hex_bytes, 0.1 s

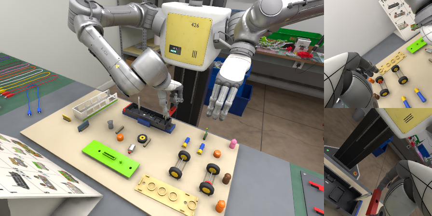R 61 389 523, 19 97 -11, 52 -1 85, 35, tips 13 14 134, 16 83 135, 7 48 68, -11 47 60. L 189 289 432, 0 100 1, 47 0 88, 104, tips 9 10 133, 25 -112 135, 6 -113 135, -11 -113 131. Base. Camera 505, 4 59 80, 100 -6 0

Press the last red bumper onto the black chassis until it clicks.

8157F8877800800800CF18008008008008008008008008008008008008067FD800800800800000800800800800800800800800800800800800800800800
